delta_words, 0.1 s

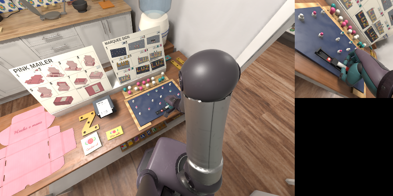R 153 692 347, 13 99 7, -49 0 87, 3, tips 17 34 106, 19 58 108, 7 45 63, -10 43 56, -22 42 51. Base. Camera 719, 0 86 51, 100 0 0

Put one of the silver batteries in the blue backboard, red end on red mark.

R down 5 tipnear 2 tipleft 4 close 3t500507496i502492495m500499501r500500500l500500500
